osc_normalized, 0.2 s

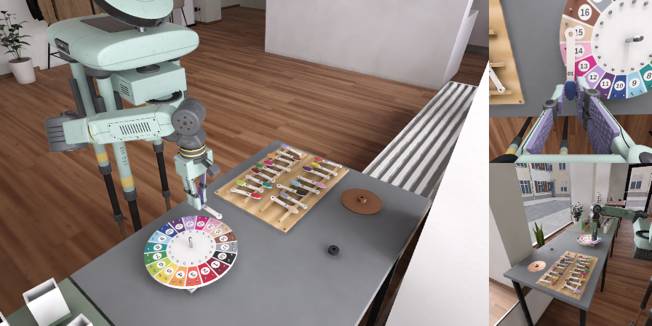R 591 -138 98, 0 1 -100, 8 -100 -1, 17. Base. Camera 1204 -535 690, -61 57 -55, 68 73 -1

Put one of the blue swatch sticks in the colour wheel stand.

[-0.122, -0.274, 0.012, -0.001, 0.000, 0.034, 0.79, 0.000, 0.000, 0.000]
